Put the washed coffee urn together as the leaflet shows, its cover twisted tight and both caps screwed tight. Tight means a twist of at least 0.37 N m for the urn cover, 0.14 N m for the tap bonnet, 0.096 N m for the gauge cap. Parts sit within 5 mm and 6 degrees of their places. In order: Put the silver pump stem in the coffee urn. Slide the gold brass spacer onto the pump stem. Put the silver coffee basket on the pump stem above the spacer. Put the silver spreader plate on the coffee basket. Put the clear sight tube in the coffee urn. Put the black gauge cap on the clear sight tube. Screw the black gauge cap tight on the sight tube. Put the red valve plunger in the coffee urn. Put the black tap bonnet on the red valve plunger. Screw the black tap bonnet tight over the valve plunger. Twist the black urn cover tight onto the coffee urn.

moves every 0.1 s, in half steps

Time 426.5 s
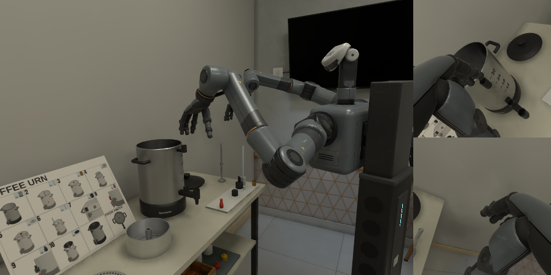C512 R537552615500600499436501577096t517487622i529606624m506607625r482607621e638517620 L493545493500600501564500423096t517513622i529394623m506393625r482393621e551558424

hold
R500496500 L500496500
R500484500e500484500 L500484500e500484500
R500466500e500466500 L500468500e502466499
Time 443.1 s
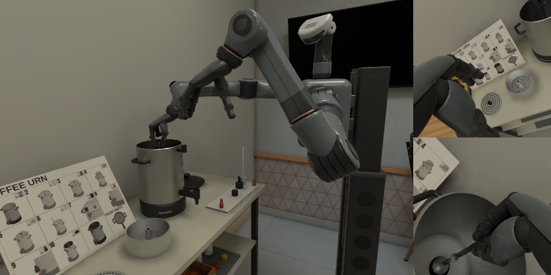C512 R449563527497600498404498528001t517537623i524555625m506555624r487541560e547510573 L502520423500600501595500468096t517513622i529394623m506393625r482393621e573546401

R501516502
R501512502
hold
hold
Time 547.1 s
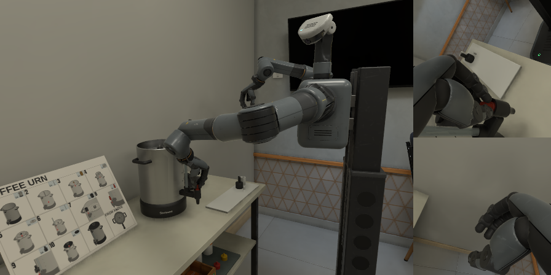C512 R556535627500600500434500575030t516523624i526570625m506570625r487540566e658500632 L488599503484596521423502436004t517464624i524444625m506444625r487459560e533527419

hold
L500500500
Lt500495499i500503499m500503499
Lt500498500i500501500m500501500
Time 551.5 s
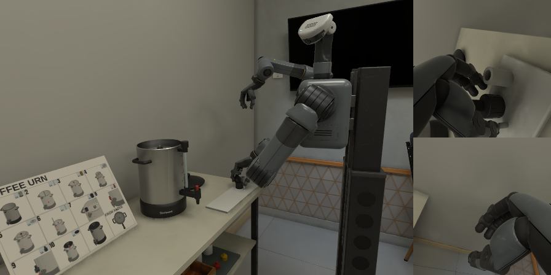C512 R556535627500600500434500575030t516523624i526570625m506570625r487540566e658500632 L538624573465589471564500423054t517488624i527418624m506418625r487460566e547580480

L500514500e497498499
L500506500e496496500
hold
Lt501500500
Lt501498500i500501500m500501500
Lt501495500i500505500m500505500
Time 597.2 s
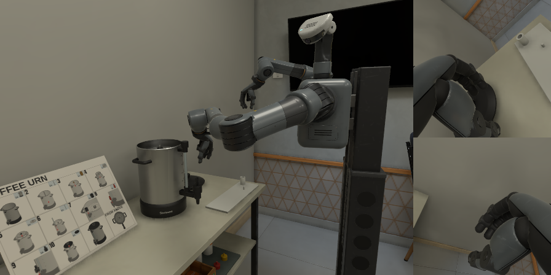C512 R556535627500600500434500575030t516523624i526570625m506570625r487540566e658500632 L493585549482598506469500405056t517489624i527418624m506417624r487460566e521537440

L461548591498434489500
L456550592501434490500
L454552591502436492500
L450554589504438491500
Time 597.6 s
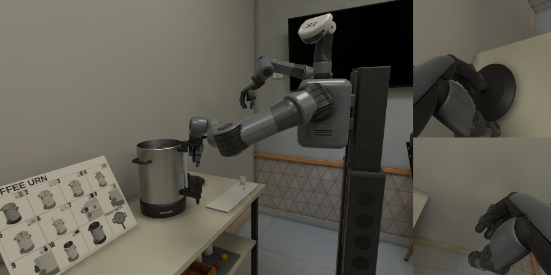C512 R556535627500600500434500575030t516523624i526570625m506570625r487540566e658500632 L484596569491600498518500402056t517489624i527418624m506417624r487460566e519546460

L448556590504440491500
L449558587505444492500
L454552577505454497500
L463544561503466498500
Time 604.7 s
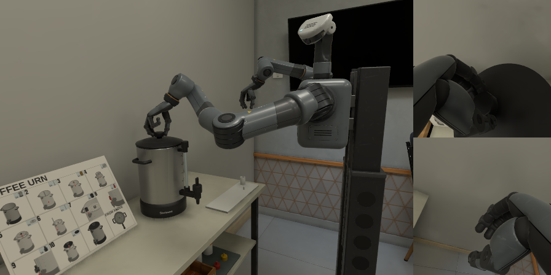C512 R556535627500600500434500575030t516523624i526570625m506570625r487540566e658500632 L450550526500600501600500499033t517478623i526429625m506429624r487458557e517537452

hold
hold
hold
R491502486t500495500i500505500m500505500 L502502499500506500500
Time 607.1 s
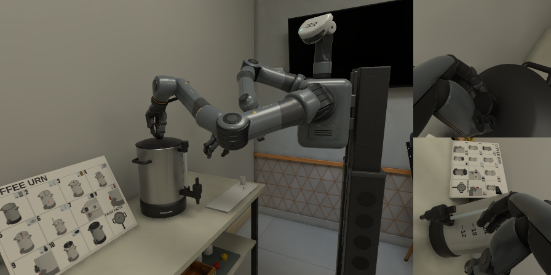C512 R507575516460584537416482449055t516511624i527582625m506583625r487540566e554488589 L450551526500600501558500418033t516479623i526430625m506429624r486457556e519536444

R456572412506466513500
R460568426505472511500
R465558442503480508500
R475540464502486506500
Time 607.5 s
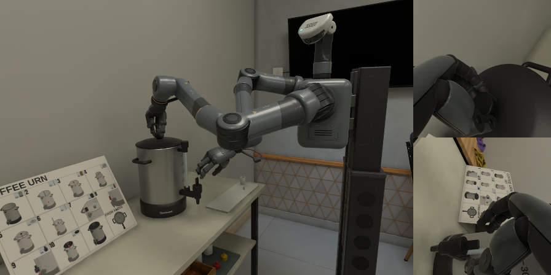C512 R499589500448580532428479434055t516511624i527582625m506583625r487540566e549499574 L450551526500600501558500418033t516479623i526430625m506429624r486457556e519536444

R485522484
R491508496
hold
hold
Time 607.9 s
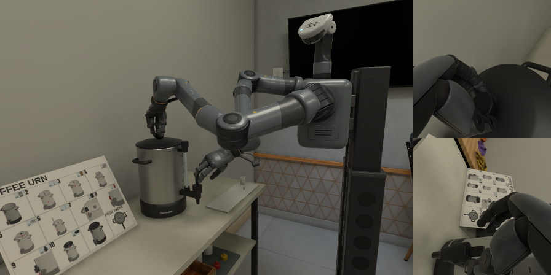C512 R498591499447579531429479432055t516511624i527582625m506583625r487540566e548502571 L450551526500600501558500418033t516479623i526430625m506429624r486457556e519536444

hold
hold
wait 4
R492504505 Lt505472492m500514496
R486510509
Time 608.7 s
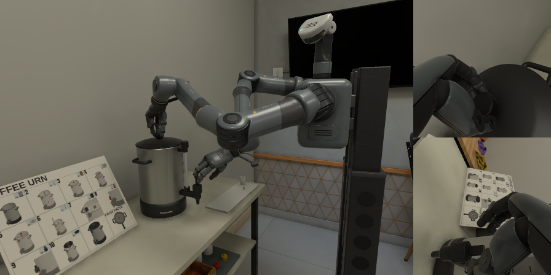C512 R497591500447579531429479433055t516511624i527582625m506583625r487540566e548502572 L450551526500600501558500418033t516479623i526430625m506429624r486457556e519536444

R481518512
R477524512
R477526512
R480526513
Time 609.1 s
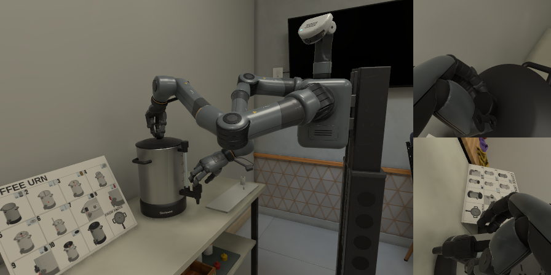C512 R492597502447579531429479433055t516511624i527582625m506583625r487540566e548505572 L450551526500600501558500418033t516479623i526430625m506429625r486457556e519536444

R483524511
R485520510
R490516506
R493510504
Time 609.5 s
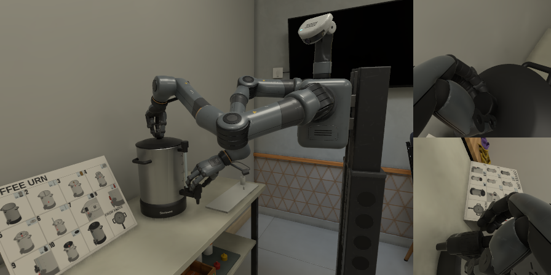C512 R489601504447579531429479432055t516511624i527582625m506583625r487540566e547508573 L450551526500600501558500418033t516479623i526430625m506429625r486457556e519536444

R497504502
hold
R500500500
hold
Rt501504500i500497500m500497500
Rt501506500i500495500m500495500
R500500500500498500500m500495500 L500502500499500498500
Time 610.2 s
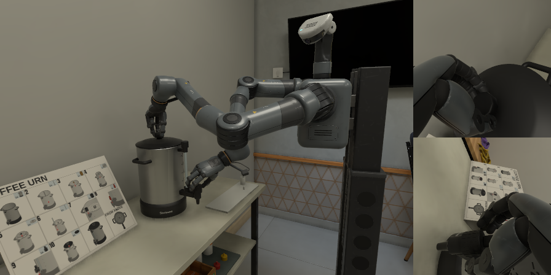C512 R489601504447579531429479433050t517514624i527580625m506581625r487540566e547509572 L450551526500600501558500418033t516479623i526430625m506429625r486457556e519536444

Rt500505500i500495500m500495500
Rt500504500i500495500m500495500 L500502500500500500500
Rt500504500i500495500m500495500
Rt500504500i500495500m500495500 L500502500500502500500
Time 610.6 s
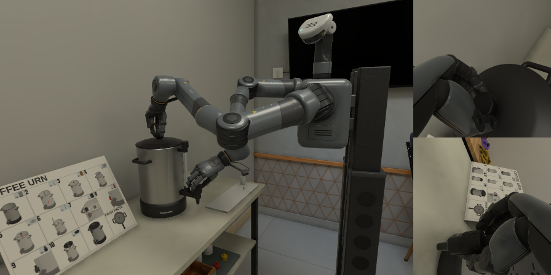C512 R489601504447579530430479432038t517519624i526574625m506574625r487540566e547509573 L450551526500600500557500418033t517479623i526430625m506429625r486457556e519536445

Rt500504500i500495500m500495500 L500504500500508500500
Rt500504500i500495500m500495500 L500504500500516500500
Rt500499500i500495500m500495500 L501506502499530498500
Ri500500499m500495500 L501506502499544498500
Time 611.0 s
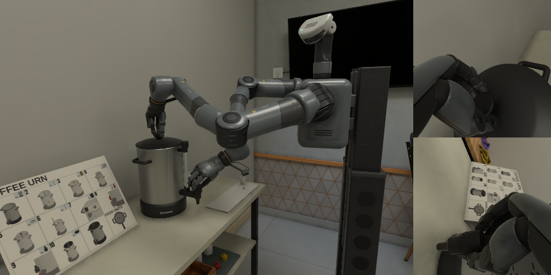C512 R489601504446579530430479432032t517520624i526570625m506569625r487540566e547509573 L450551526500600500546500411033t518479624i526430625m506430625r486457556e518535446

Rt500503500i500499500m500499500 L501506502500552500500
Rt500509498i500497499m500499499r500500499 L503508501500556500500
Rt501514497i500494499m500497498r500500497 L503506501499558498500t501471491
Rt501512498 L503506501499558498500
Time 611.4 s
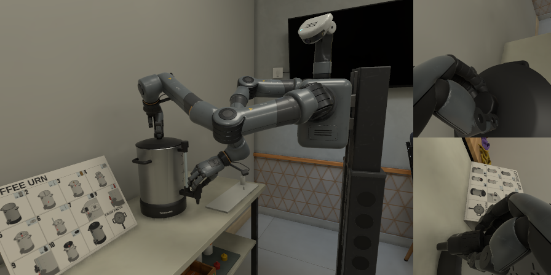C512 R489601504447579530430479432030t517522624i526569625m506568624r487540565e547509573 L450551526500600500508500400033t520479624i526429625m506431624r486457556e516532453

Rt501510498r500500497 L503506501499556498500
Rm500496499r500500497 L504506500499552498500t497471492m500511496
L506506501499540498500
Rr500500497 L506506501499526498500
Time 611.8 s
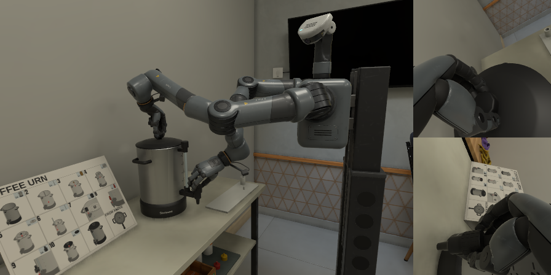C512 R489601504447579530430479432030t517522623i526569625m506568624r487540562e547509573 L450551527501600500473500404032t523479624i526429625m506432624r486457556e513527462

L504506500500516500500t494472491
Rr500500497
Lt491472491
hold
Rr500501499
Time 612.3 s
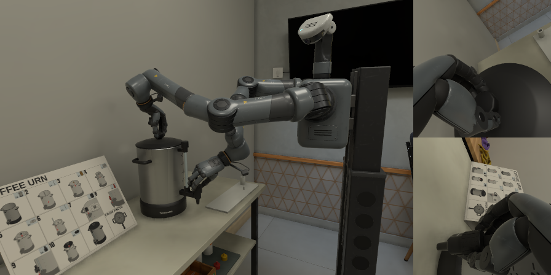C512 R489601504447579530430479432030t517522623i526569625m506568624r487541558e547509573 L450551527500600500469500405032t524478624i526429625m506432624r486457556e513526464

Lt489472491i499516496
hold
R502498499r500501499
Lt488472491i499516496
hold
Lt487472491i499516496
hold
Rt501505499i500497499m500498499 Lt495486497i500508498m500505498
Rt500501500i500499500m500499500 Lt501500500i500501500m500501500
R502500499500502500500t500499500i500501500m500501500 Lt500501500i500499500m500499500
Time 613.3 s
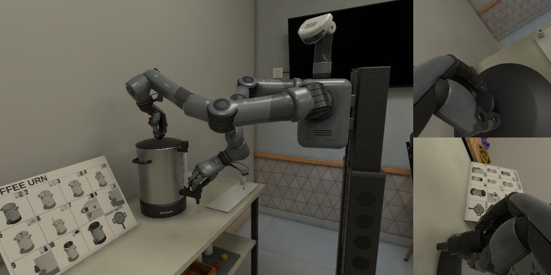C512 R489601504447579530430479432031t517521624i526570625m506568624r487542557e547509573 L450551527500600500469500405034t524480624i526428625m506431624r486457556e513526464

Rt500499500i500502500m500502500 L504506500499506498500t499501500i500498500m500499500
Rt500498500i500503500m500503500 Lt499501500i500497500m500498500
Rt500497500i500503500m500503500 L502504499500504500500t499502500i500497500m500498500
R500500500500502500500t500492500i501508500m500510500r500499504 Lt497507500i501492500m500490500r500501504
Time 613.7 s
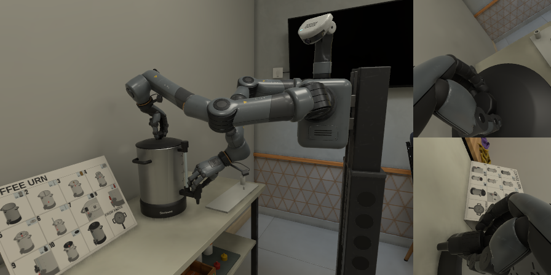C512 R489601504447579531429479433037t517518624i526573625m506571625r487542557e547509572 L450552526501600500466500406040t523482624i526425625m506428624r486457556e513526464

Rt500491500i501510500m500512500r500498506 L500500500500502500500t495514500i501488500m500483500r500503506
R502496499t500494500r500499507 L500494500t495511500i501489500r500502507
R506490498r500499506 L500488500t496506500m500493500r500501506
R513480494r500500504 L500474500500498500500r500500504
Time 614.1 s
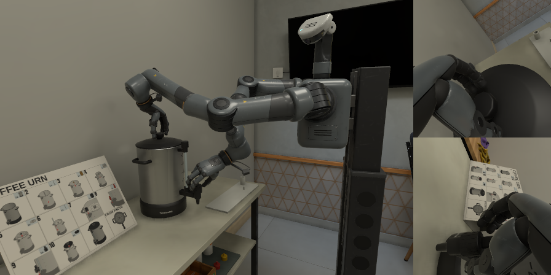C512 R490600504447579531429479433054t517511624i527582625m506583625r487540565e547508572 L450550526501600500466500406064t518494624i527414625m506412624r487460564e513526465

R521470489500498500500 L503456501r500500503
R533456484500502500500r500500501e503478501 L511438488500488500500
R546444483501508502500 L526424469500472500500e509494435
R565442494501520502500 L546430445500458500500e522508393
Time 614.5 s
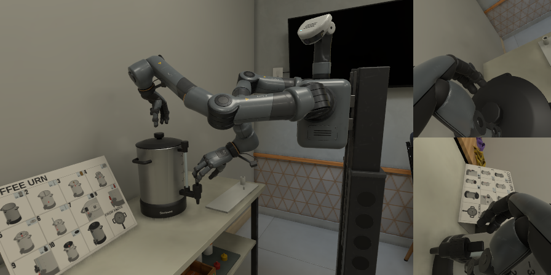C512 R498589501448579533426478436055t516511624i527582625m506583625r487540566e548503572 L454536522501600500480500402064t517494624i527413625m506413624r487460566e513523459

R582446514500536500500 L565452423500450500500
R590460533502544499500 L572478416502450499500
R584478546502540499500 L566498420502458499500
R564492545500530500500 L549508438499470498500
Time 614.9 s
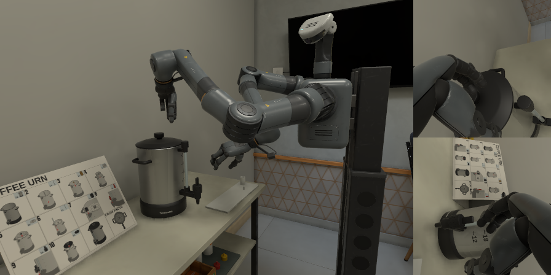C512 R517582508459579546411479459055t516511624i527582625m506583625r487540566e549498570 L468532504500600500514500401064t517494624i527413625m506413624r487460566e524527431

R538500533500518500500 L530510465499484498500
R516504518502510499500 L512506485
R505504508
L499502498
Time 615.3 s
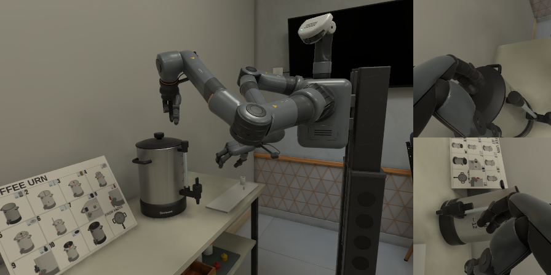C512 R520582512463579549409479465055t516511624i527582625m506583625r487540566e549498570 L471533501501600500518500402064t517494624i527413625m506413624r487460566e529528424

hold
L502500499
hold
hold
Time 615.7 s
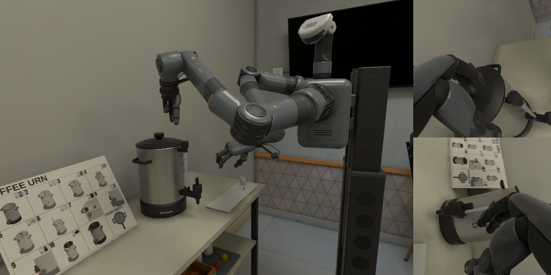C512 R521582512463579549409479465055t516511624i527582625m506583625r487540566e549498570 L471533501501600500518500402064t517494624i527413625m506413624r487460566e529528424

hold
hold
hold
hold
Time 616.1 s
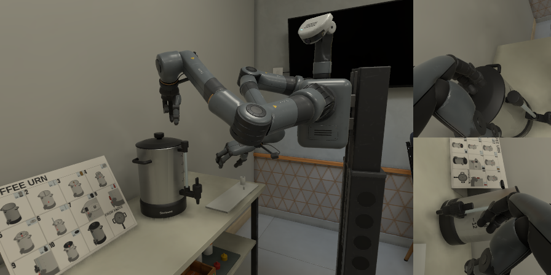C512 R520582512463579549409479465055t516511624i527582625m506583625r487540566e549498570 L471533501501600500518500402064t517494624i527413625m506413624r487460566e529528424

hold
hold
hold
hold
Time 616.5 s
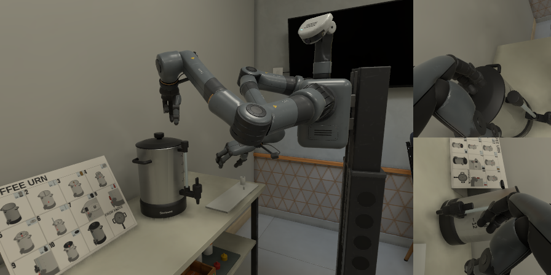C512 R521582512463579549409479465055t516511624i527582625m506583625r487540566e549498570 L471533501501600500518500402064t517494624i527413625m506413624r487460566e529528424

done
